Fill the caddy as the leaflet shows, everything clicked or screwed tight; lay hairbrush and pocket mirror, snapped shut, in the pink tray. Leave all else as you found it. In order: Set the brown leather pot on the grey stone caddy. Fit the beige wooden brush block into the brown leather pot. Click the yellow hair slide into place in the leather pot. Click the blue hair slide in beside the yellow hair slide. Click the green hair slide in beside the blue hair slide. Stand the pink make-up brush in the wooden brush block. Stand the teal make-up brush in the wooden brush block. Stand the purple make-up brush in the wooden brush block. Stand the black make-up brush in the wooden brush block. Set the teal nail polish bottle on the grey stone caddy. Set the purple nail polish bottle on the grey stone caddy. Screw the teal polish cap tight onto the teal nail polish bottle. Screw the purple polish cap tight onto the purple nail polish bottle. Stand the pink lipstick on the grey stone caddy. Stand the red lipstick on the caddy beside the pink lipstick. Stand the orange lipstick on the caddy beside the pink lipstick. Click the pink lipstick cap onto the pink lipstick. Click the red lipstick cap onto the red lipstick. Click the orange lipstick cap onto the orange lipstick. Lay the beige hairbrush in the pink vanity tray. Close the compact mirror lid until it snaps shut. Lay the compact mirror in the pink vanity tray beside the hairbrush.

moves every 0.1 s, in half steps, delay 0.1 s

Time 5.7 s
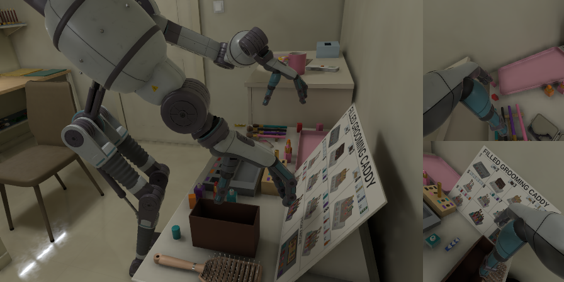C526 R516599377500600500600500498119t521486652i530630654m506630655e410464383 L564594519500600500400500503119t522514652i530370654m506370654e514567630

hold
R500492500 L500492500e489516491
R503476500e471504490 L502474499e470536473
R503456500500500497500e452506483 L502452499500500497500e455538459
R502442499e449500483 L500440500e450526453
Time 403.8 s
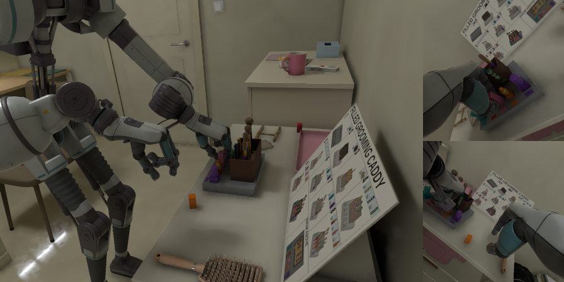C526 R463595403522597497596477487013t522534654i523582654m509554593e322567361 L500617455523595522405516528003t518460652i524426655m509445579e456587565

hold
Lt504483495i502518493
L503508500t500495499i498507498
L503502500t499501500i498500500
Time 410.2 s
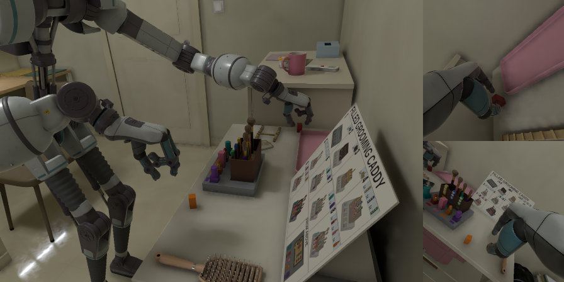C526 R463595403522597497597477487013t522534654i523582654m509554593e322567361 L584624529520595523403517515020t521471654i522413655m509446592e465563602

hold
hold
hold
Lt500496500i500503500
Lt501492500i501506500
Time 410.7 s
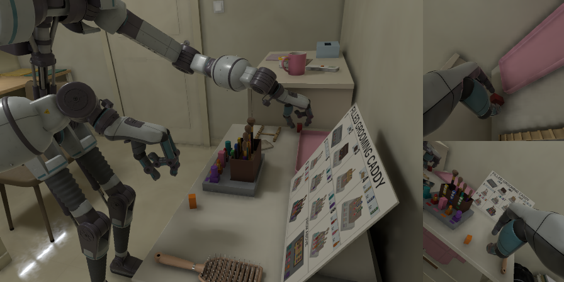C526 R463595403522597497597477487013t522534654i523582654m509554593e322567361 L584625529521595523403517515020t521470654i522414655m509446592e465563602

Li501506500
Lt500494500i501506500
Lt500495500i501506500
Lt500495500i501506500
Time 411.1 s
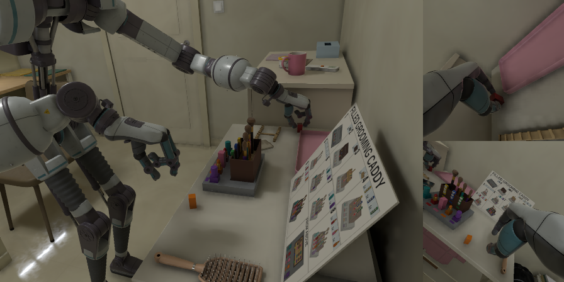C526 R463595403522597497597477487013t522534654i523582654m509554593e322567361 L584625529521595523403517515008t522462654i524421655m509446592e465563602

Lt500498500i500503500
Lt500496498i500505498
Lt500491497i501509497m500500497
Lt501487496i502512496m500501496
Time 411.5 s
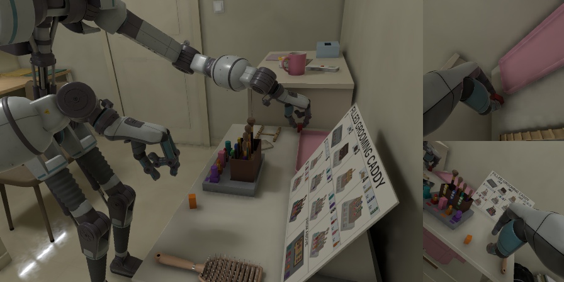C526 R463595403522597497597477487013t522534654i523582654m509554593e322567361 L584625529521595523403517515005t522461653i524424655m509446592e465563602

Li502511497m500500496
Lm500500496
Lm500500496
Lm500500496
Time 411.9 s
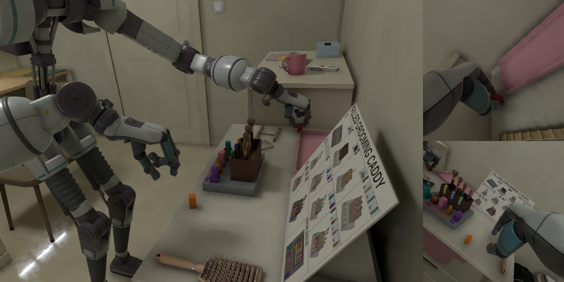C526 R463595403522597497597477487013t522534654i523582654m509554593e322567361 L584625529521595523403517515004t521460653i524424655m509446587e465563602

hold
L500498500m500500496
L500482500
L496462498m500500497
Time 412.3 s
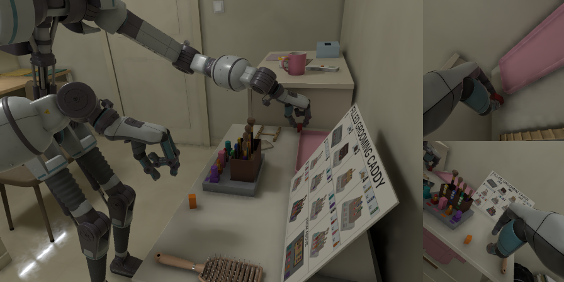C526 R463595403522597497597477487013t522534654i523582654m509554593e322567361 L584625529521595523403517516004t521460653i524424655m509446582e465563602

L481446493m500499498
L459444485500502500500
L432454476e487490532
L412466467501502502500e483494530
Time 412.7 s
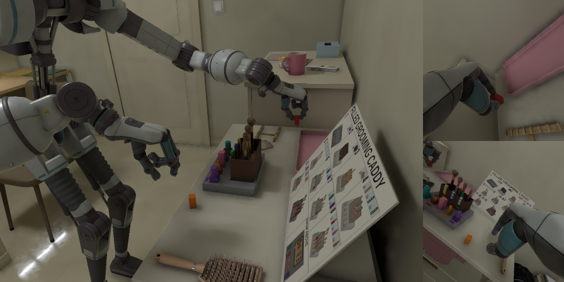C526 R464595403522597497597477487013t522534654i523582654m509554593e322567361 L578614527521595523403518516004t521460653i524424655m509445580e465561606

L401476463501502502500
L400476462500502503500
L400478462500504503500
L400476462
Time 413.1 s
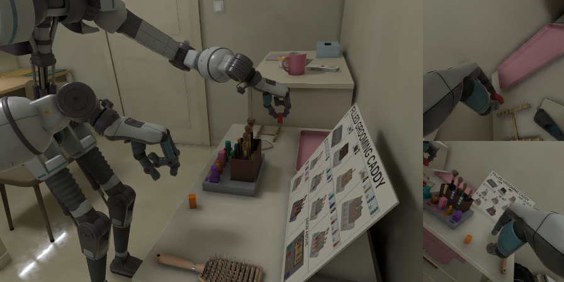C526 R463595403522597497597477487013t522534654i523582654m509554593e322567361 L558608519522595522403518518004t521460653i524424655m509445580e460561611

L400478459501502502500e488508505
L402478455501502502500
L405478450501504502500
L405482444501504504500
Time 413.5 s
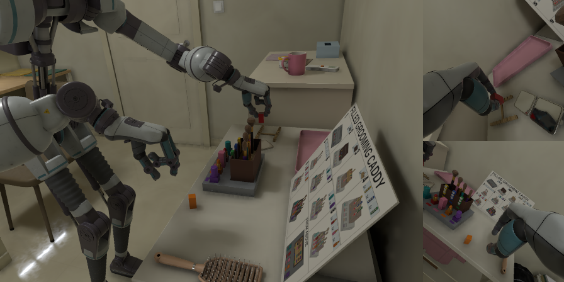C526 R463595403522597497596477487013t522534654i523582654m509554593e322567361 L538603511523595521404518520004t521460653i524424655m509445580e457563613

L410484437
L416486429500502503500e508530451
L424488423501504502500
L433492415501506502500
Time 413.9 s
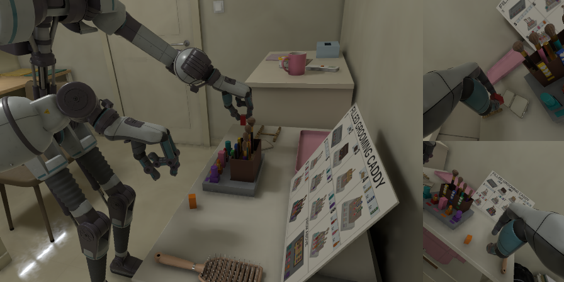C526 R463595403522597496597477487013t522534654i523582654m509554593e322567361 L518599496522595521404517523004t521460653i524424655m509445580e457570603

L444496409
L454498408501504502500e516530413
L462500415501504502500t503488497m500499499e517522418
L468500422501504502500e513518426
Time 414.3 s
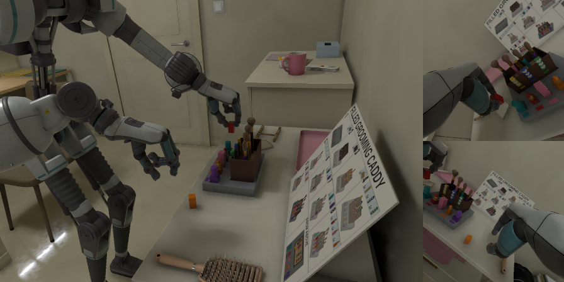C526 R463595403522597496597477487013t522534654i523582654m509554593e322567361 L509598480522595520405517526004t521460653i524424655m509445580e459576590

L470506434e505520435
L476506444500504500500
L485520463
L493526482
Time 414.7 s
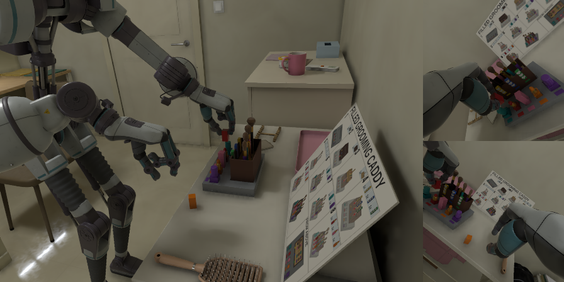C526 R463595403522597496597478487013t522534654i523582654m509554593e322567361 L503599467522595520405516528005t522460653i524424655m509444579e461580576

R500500500 L498524494498500501500
hold
L500502500
hold
hold
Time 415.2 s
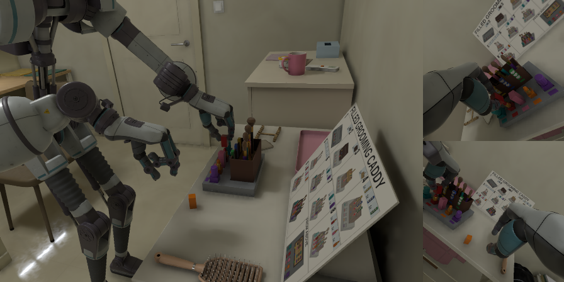C526 R463595403522597496597477487013t522534654i523582654m509554593e322567361 L503603465522596520405516528005t522460653i524424655m509444579e459581575

L497504500502502499500
L497508500506502498500
hold
L499504498
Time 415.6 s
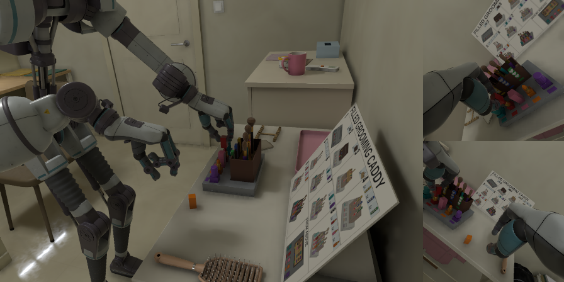C526 R463595403522597496597477487013t522534654i523582654m509554593e322567361 L502604465523595522406516529005t522460653i524424655m509444579e459582574

L500504500502500499500
L500508500
L500508500
L500510500
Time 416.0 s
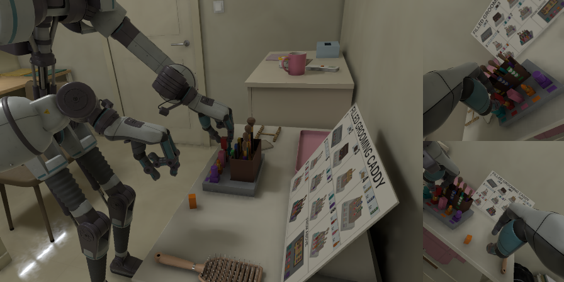C526 R463595403522597497597477487013t522534654i523582654m509554593e322567361 L502605465523595523406516530005t522460653i524424655m509444579e459582574

L500508500
L500508500
L500508500
L500508500
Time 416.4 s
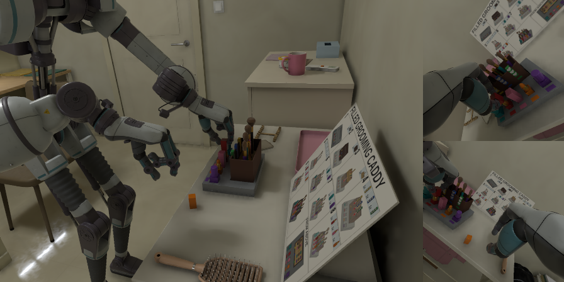C526 R463595403522597497597477487013t522534654i523582654m509554593e322567361 L502607465523595523406516530005t522460653i524424655m509444579e459582574

L500508500
L500508500
L500508500e503498503
L500508500
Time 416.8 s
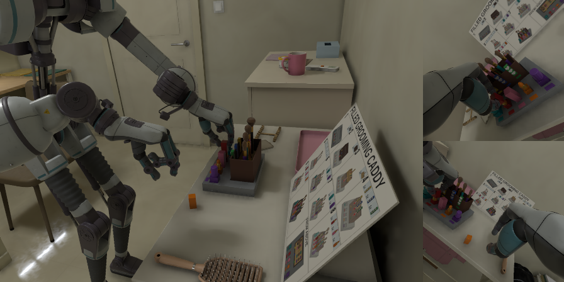C526 R463595403522597497597477487013t522534654i523582654m509554593e322567361 L502609465523595523406516530005t522460653i524424655m509444579e458583575

hold
hold
hold
hold
L498506501t501486496i502513496
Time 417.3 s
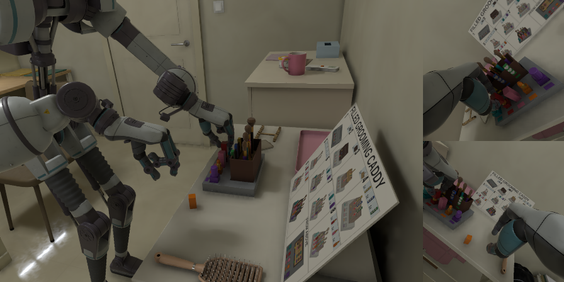C526 R463595403522597497596477487013t522534654i523582654m509554593e322567361 L502609465523595523406516530005t522460653i524424655m509444579e458582575

L498514501t501483495i502516495
L500518500
L502516499t502482494i502517494
L500514500
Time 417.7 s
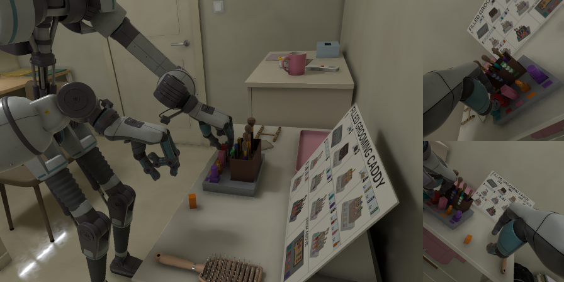C526 R463595403522597497597477487013t522534654i523582654m509554593e322567361 L502612465523595523406516530004t522459653i524425655m509444579e457583575

L500512500
L500512500
L500518500
L501520502
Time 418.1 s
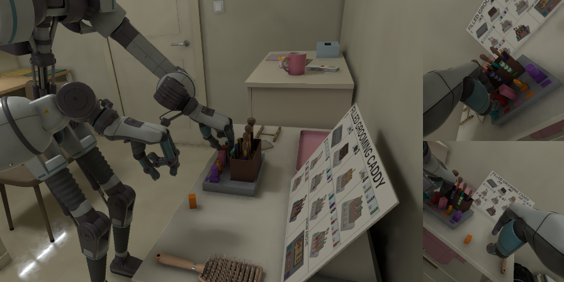C526 R463595403522597496596477487013t522534654i523582654m509554593e322567361 L502613465524595522406517529004t521458653i524424655m509444579e457584575

L501522502
Lt504485496
L501520502t503484495
hold
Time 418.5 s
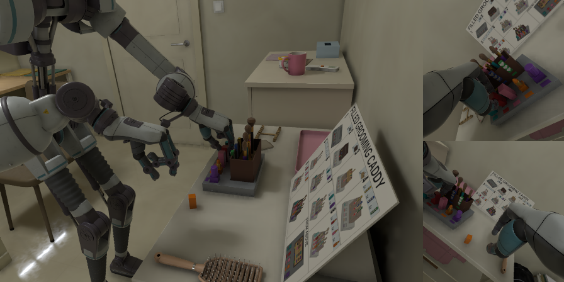C526 R463595403522597497596477487013t522534654i523582654m509554593e322567361 L502614465524595522406517529003t519457652i523423655m509444579e456584575

hold
L501510502t503489497i502514496
L501502502t501496499i501505499
Lt500501500i500500499
L501502502i500499500
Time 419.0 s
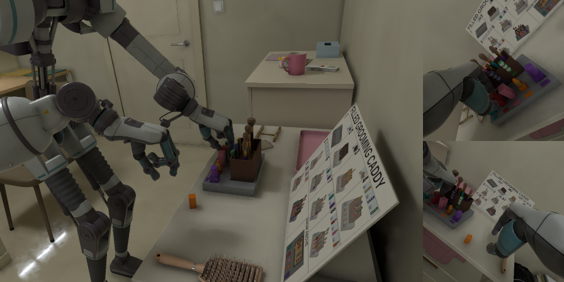C526 R463595403522597497597477487013t522534654i523582654m509554593e322567361 L502614465523595522406516529005t519458652i523422655m509444579e456584575

Lt500501500
L501498502i500499500e507492502
L501484502t501502500i500498500
L500466500t500503500i499497500
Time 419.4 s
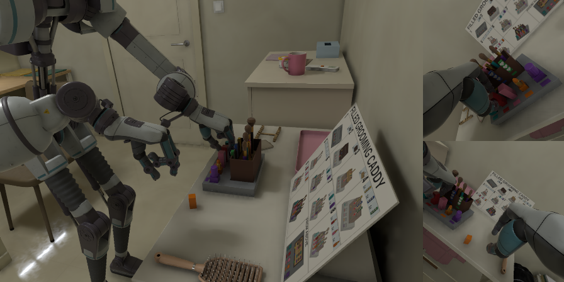C526 R463595403522597496596477487013t522534654i523582654m509554593e322567361 L502614465523595523406516530007t519460652i523421655m509444579e457584576

L499458498
L500460500t501503501i500499500m500501506
L500474500t502503501m500500507
L500488500m500501504
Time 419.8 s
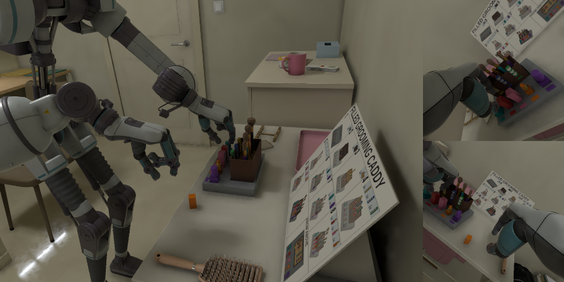C526 R463595403522597497596477487013t522534654i523582654m509554593e322567361 L502606465524595522406517530011t519463653i523418655m509445582e459582575

L500498500m500502506
Lt501501500
Lm500501505
hold
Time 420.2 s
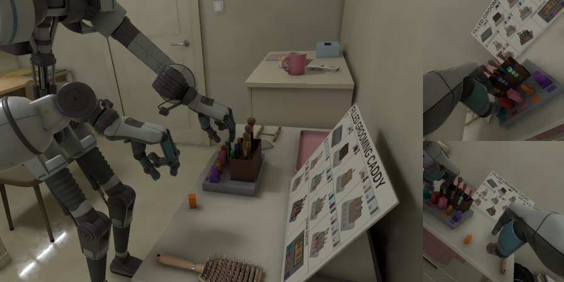C526 R463595403522597497596477487013t522534654i523582654m509554593e322567361 L502605465523595523406516530012t521465653i523418655m509447589e459582574

R501504502t500498499i500502500 L500498503m500499502
R512518511500494500500t500496499i500504500 L504486520496504501500m500499502
R527534522500488500500 L512472542493506501500e504478560
R537544531500482497500t500497500 L520464570488508502500e502466595
R541550536500480497500 L525464589487510503500e491456620
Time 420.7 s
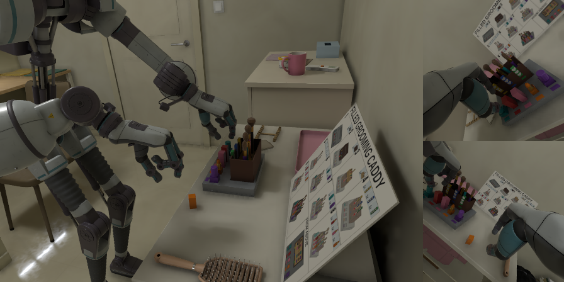C526 R466599405522597497597477491018t522531653i523585654m509554593e324569362 L503602469524595520407517531013t521465653i523418655m509446592e459580580

R538550533500480497500 L527474603485512504500e476448641
R535542528500484497500 L529480609484514503500e465436650
R527538522500486500500 L528492610484512503500e459428650
R521530519500490500500 L528496607486512502500
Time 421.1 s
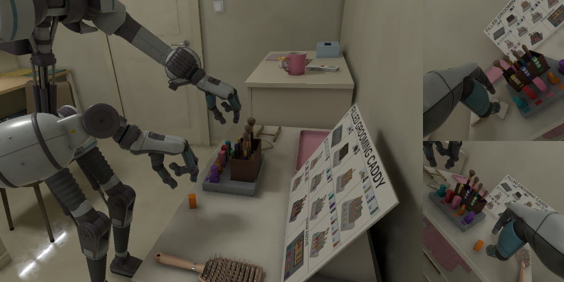C526 R474608411524597500597476504020t521530653i523586654m509554593e331573364 L509596488523597509409518537013t521465653i523418655m509446592e456569607

R513516510502494499500 L526498599487510503500
R505508506502496499500 L524500590487510503500
L522502578487510503500
L518502568488510502500
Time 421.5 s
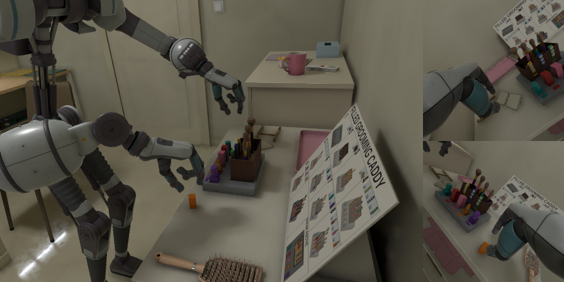C526 R477612414524597502597476509020t522530653i523586654m509554593e334574364 L514596508522598498412520542013t521465653i523418655m509446592e447553632

L515500555490508501500e474430559
L512500545491506502500
L508502528
L505502512
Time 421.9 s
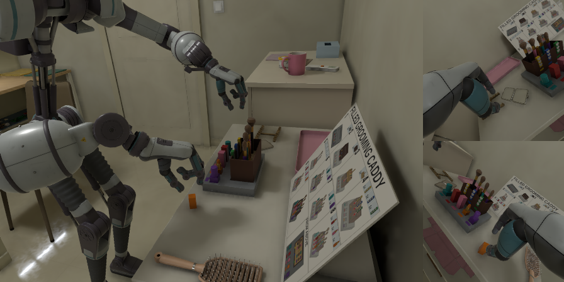C526 R477612414524597502597476509020t522530653i523586654m509554593e334574364 L517596520520597490414523546013t521465653i523418655m509446592e441539645

hold
L501500502
hold
hold
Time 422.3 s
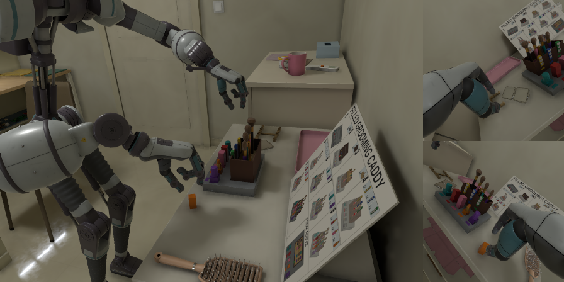C526 R477612414524597502597476509020t522530653i523586654m509554593e334574364 L518596521520597490414522546013t521465653i523418655m509446592e440537646

R500518500
R500536500500502500500
R500546500
R500540500
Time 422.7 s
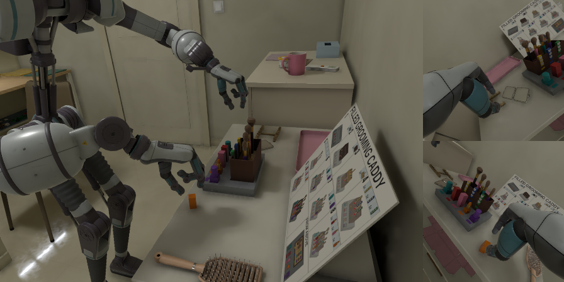C526 R477616414524597502597476509020t521530653i523586654m509554593e333576366 L518596521520597490414522546013t521465653i523418655m509446592e440538646

R500534500
R500526503
R500516500
hold
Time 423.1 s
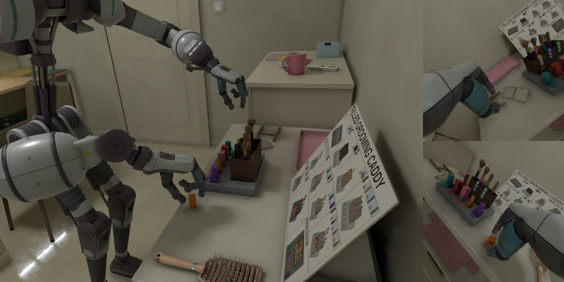C526 R477623414524597502597476508020t522530653i523586654m509554593e332578368 L518596521520597490414522546013t521465653i523418655m509446592e440538646

R500500500
hold
Rt500502500
Rt500505500i500496500
hold
